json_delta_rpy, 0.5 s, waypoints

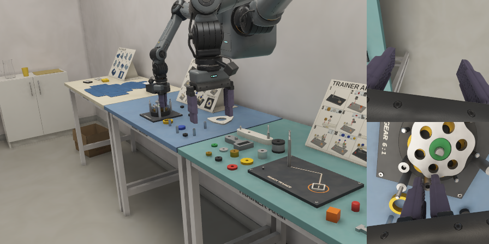R 258 -516 76, 0 0 -100, -73 -68 0, 13. L 349 600 322, 0 0 -100, 99 13 0, 94. Base. Camera 652 1496 601, -23 -93 -30, -96 26 -7

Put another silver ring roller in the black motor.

{"right": {"position": {"x": 0.1, "y": 0.0, "z": -0.3}, "grip": 0.29}, "left": {"position": {"x": -0.2, "y": 0.0, "z": -0.2}}, "base": {"forward": 0.0, "left": 0.1, "turn_left": 0.0}}
